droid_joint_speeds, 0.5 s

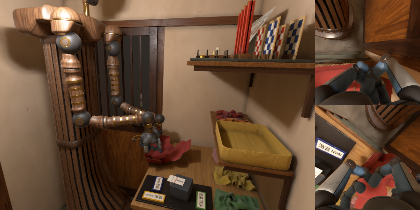R joints -21 -2 -1 98 6 -92 -63, 492 -43 972, 1 13 -99, 9 99 13, 109, tips 0 12 132, 10 8 118, 0 140 160, -21 0 116. L joints -9 -4 8 83 -14 -98 -39, 406 311 877, -30 26 -92, -70 59 40, 118, tips 0 -3 95, -16 -3 88, -1 -141 160, 24 0 134. Torso joints 725. Base. Camera 814 -1073 1624, -25 93 -26, 97 26 2

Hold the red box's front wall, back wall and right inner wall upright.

[0.11, 0.05, 0.11, -0.09, 0.40, 0.08, -0.44, 0.53, 0.000, 0.026, -0.005, 0.014, -0.013, 0.023, 0.000, 0.000, 0.000, -0.015, 0.000, 0.020, 0.00, 0.00, 0.00, 0.00, 0.00, 0.00, 0.00, 0.34, 0.000, 0.000, 0.000, 0.000, 0.000, 0.000, 0.006, 0.000, -0.001, 0.000, 0.000, 0.000, 0.000, 0.000, 0.000, 0.000]
